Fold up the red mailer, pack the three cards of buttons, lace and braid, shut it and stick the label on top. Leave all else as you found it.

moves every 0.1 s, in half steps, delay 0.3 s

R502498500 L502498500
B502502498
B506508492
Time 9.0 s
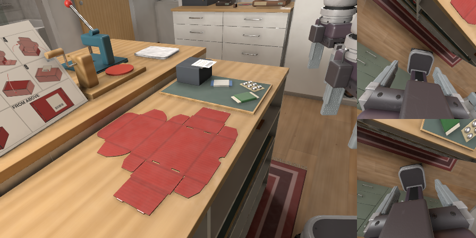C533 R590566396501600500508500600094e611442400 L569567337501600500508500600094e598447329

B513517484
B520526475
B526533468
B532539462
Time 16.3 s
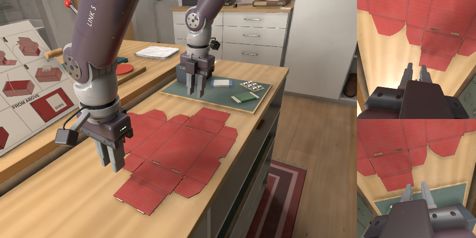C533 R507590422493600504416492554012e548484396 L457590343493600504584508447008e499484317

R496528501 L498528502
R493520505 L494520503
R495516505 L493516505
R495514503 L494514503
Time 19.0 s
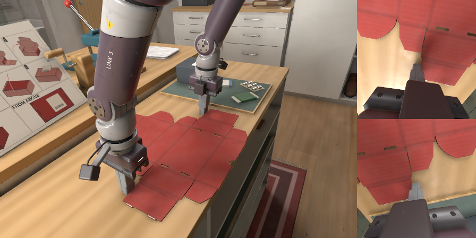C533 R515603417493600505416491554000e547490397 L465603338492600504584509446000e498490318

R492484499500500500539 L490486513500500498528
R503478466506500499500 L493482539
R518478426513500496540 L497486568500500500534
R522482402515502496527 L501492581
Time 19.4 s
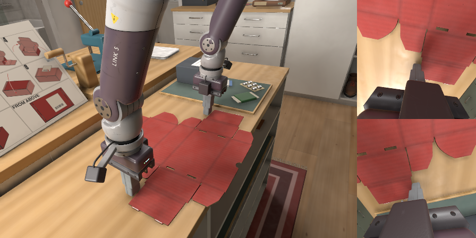C533 R516601416493600505416491554000e548489396 L466602338492600504584509446003e498489317

R518486396515502496525 L505496583500500498509
R515492393513500496500 L506500586498500498500
R513498393511500495514 L506506586498500498509
R515500391511502495500 L508512586499500496500
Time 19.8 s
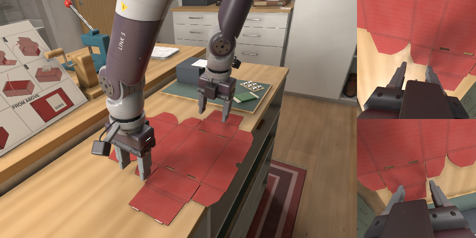C533 R520596400495599514416488553079e548481385 L467598351492600504584509446061e501490323

R514500397511502495500 L507514582
R516510428506500497500 L503518555500500498500
R517520466502498500500 L497522522
R512526489502500502500 L493522507
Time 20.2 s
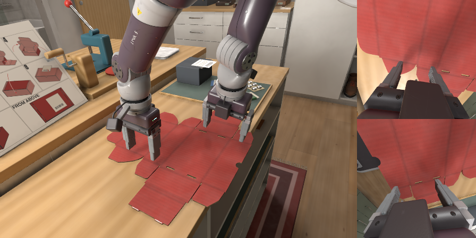C533 R525595377497597524416484552094e550478365 L469599368495600502584505446070e504497331

R500524498 L493520507
R494526501500500502500 L493520507
R492524503 L493522505
R492516503 L493524505
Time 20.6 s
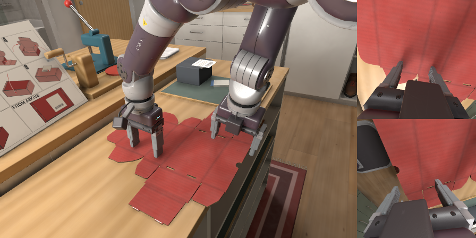C533 R528599370496596528416482552094e552480357 L470602372496600502584505446070e505503335

hold
hold
hold
R491500505
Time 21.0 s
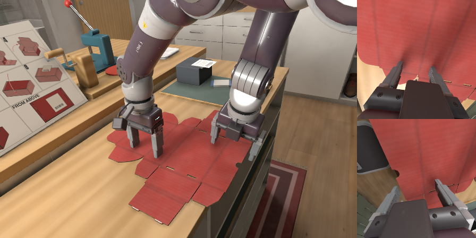C533 R528602370495596527416481551094e551484357 L470602372497600502584504446070e505505335

R489500509
R484500510
R485498508
R487488506
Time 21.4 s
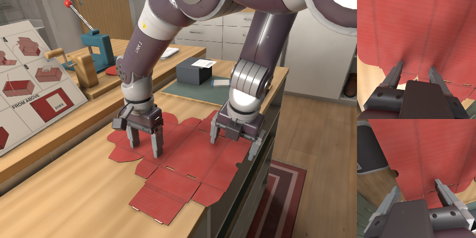C533 R528602370495596527416481551094e551484357 L470602372497600502584504446070e505505335

R487478504
R485468504500500498500
R483460506498500498500
R479452509494500497500
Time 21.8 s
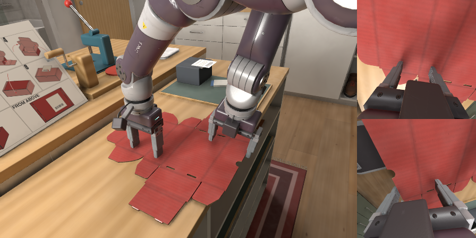C533 R527600372496596527416482551094e550484358 L470602372497600502584504446070e505505335

R474448513492500497500
R469444518488500496500
R463442521482500498500
R454442526480500501500
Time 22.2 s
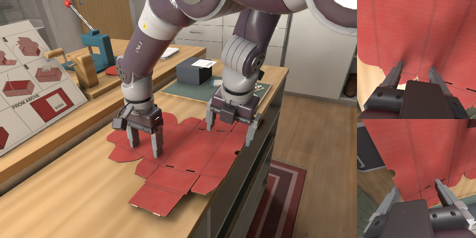C533 R525590373499597524416486552094e551474360 L470602372497600502584504446070e505505335

R447444531481500503500
R442448536483502508500
R440454536484502512476
R447460533
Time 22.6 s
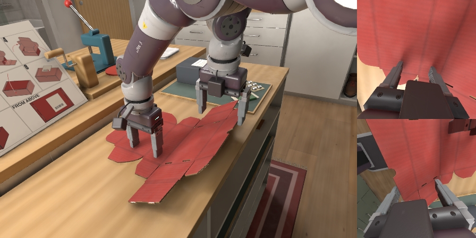C533 R520579376501599512415495553094e552468366 L470602372497600502584504446070e505505335

R452466528499502506466 L495524503
R456480526
R454494528502500502471
R462504523503500505500
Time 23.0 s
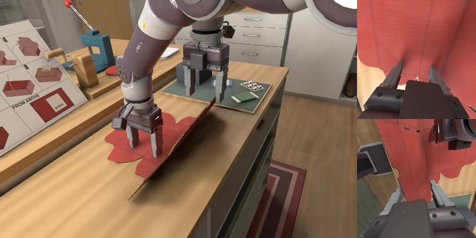C533 R510569382497600502416496554056e554465372 L470602373496600502584504446070e505505335

R473506517505500507483
hold
hold
R495508503
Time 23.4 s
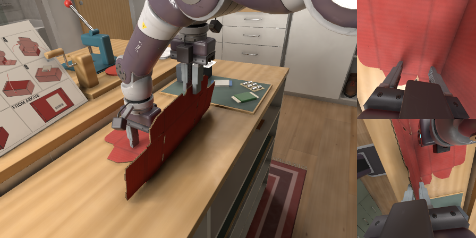C533 R503566387495600504416494554005e551467374 L470602373497600502584504446070e505505335

hold
hold
R495508503500504500500
hold
hold
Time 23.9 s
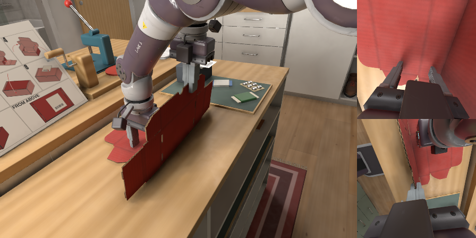C533 R503566387493600505415491552003e552466374 L470602373496600502584504446069e505505335

R502508498 L500498500
R513510492 L507470495
R536520477498504498500 L516440488498496498500
R551530465497502495500 L527424481495486491510
R554548463493500489500 L534436476495456493500
R547562468490500484500 L536458475499424496514
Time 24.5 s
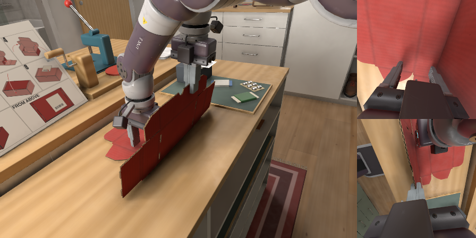C533 R505567386492600505416491553003e554464372 L471598371496600502584504447070e507497334

R538574473492500487500 L540496473500402498500
R531578478 L540528471498394498500
R525576483 L536548477498392498500
R516566488 L529552482500392498500
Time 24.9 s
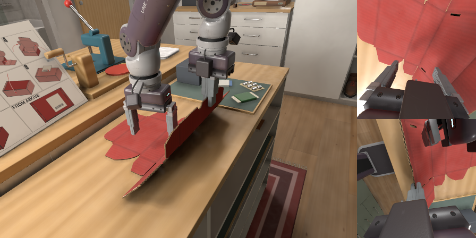C533 R515575379498600502416497554003e553466371 L479586366499600500597501474094e510486331

R507550495 L517550490500398498500
R502536498 L509546495500412498500
R498524500 L502538500500440500500
R498518502 L498528502500470500500
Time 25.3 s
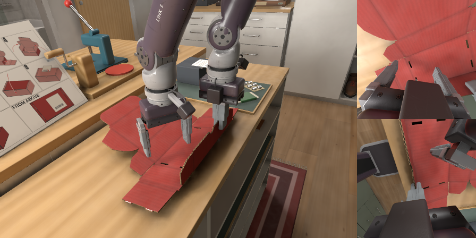C533 R521589375500600500416500554003e549473370 L487594361500600500586501550094e512485331

L495516503500490500500
hold
hold
hold
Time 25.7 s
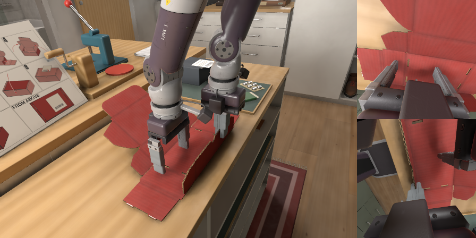C533 R521594374500600500416500554003e547477371 L488601360500600499555500584094e511489332

hold
L497512506
L497518508
L497522508
R497506504498500498537 L497522506
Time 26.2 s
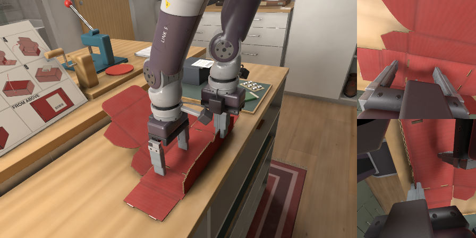C533 R521594374500600500416500554003e547477371 L488602360500600500554500584094e511490333

R494498511
R485488522 L495524503
R465486534500500500500
R448492537
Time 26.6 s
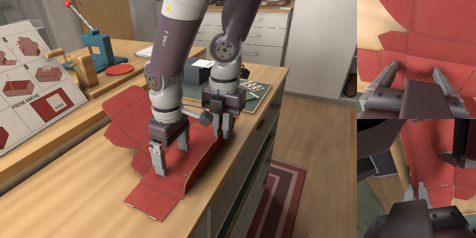C533 R522594374500600500416500554029e546477371 L488603360500600500554500584093e511492333

R447504535
R454516528
R465520521 L498524502
R476520515
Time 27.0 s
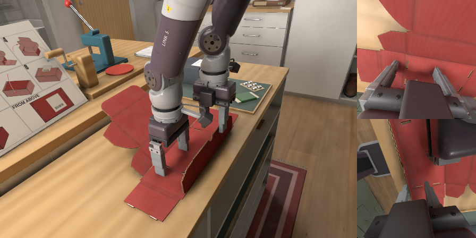C533 R516592380501600500416501554041e546478374 L488603360500600500553500585094e510492333

R484512510
hold
R491506505
hold
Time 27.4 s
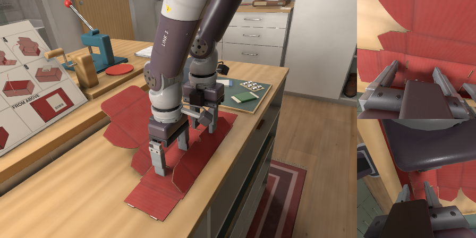C533 R511595383501600500416501554041e543483376 L488603360500600500553500585094e511492333

hold
hold
hold
hold
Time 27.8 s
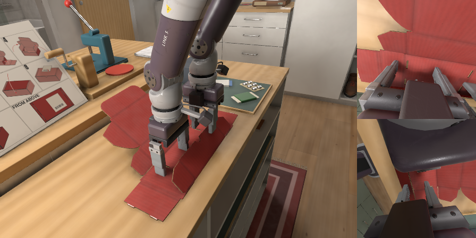C533 R511595383501600500416501554041e543483376 L488603360500600500553500585094e511492333

hold
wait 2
R505494497
R518482488
R533478478
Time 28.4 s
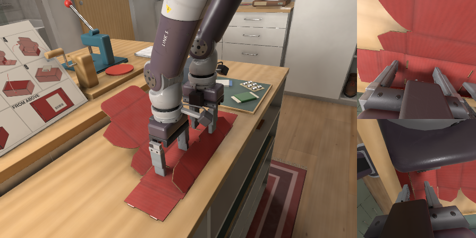C533 R510595383501600500416501554041e543483376 L488603360500600500553500585094e511492333

R544476476500500500509
R544470502
R539464538500500498521
R538480576
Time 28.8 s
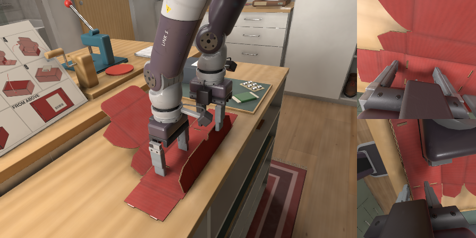C533 R518590379500600500416500554044e547476373 L488603360500600500553500585094e511492333

R536502602500500498510
R527522613
R516540607
R504566585
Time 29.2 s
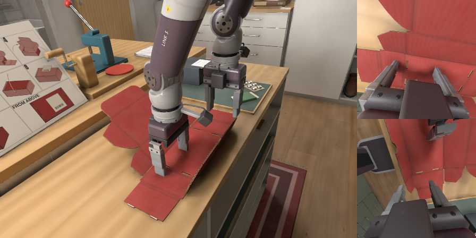C533 R525584390500600500416500554075e553470378 L488603360500600500553500585094e511492333

R496584560
R493572533
R494546513 L498518502
R495528503 L498492502
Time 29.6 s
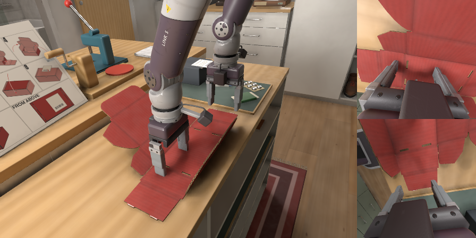C533 R528594409500600499416501554075e554478392 L488603360500600500553500585094e510492333

R498522500 L494462503500508500500
R500516500 L482432502500540500500
L468422498500574500500
L455428502497592504500
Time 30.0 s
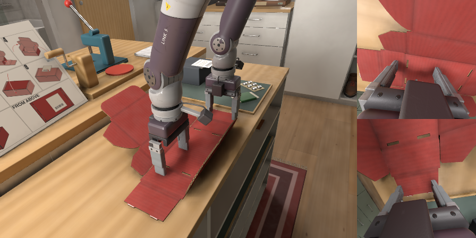C533 R528602412500600500416500554075e551487396 L488601360500600500554500584094e511491333

L447438507497596508500
L436450513499594510500
L429460516500592512500
L426468522500590514500
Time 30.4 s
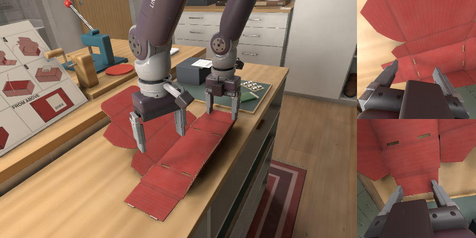C533 R528602412500600500416500554075e551487396 L482585360498600500589501545094e512481328

L424478526500584514500
L417504533498568512500
L414534539497552508500
L433564535497532504500
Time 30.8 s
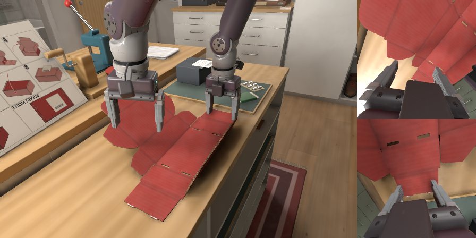C533 R528602412500600500416500554075e551487396 L468576363491599505597510479094e509479326

L454580526499516504500
L473562517501506504500
L484530510
L491512507
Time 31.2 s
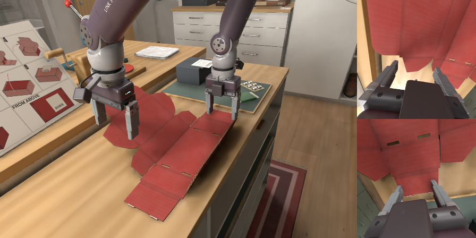C533 R528602412500600500416500554075e551487396 L454586369489599507584513447094e501497329

hold
hold
hold
hold
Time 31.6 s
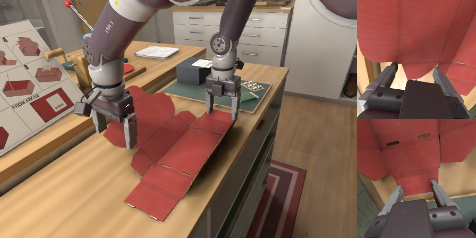C533 R528602412500600500416500554075e551487396 L453589369488599507583514447094e500500329

hold
hold
L493506505
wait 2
L493504507
L495504505
L506504497498500498500
L519500491
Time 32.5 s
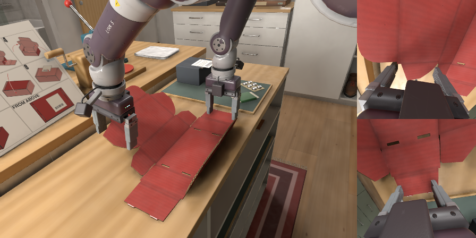C533 R528602412500600500416500554075e551487396 L453589369488599508583515447094e500500329

L522488487500500500500
L522474487502500502500
L533458478
R500516500500502500500 L546446472500502500500
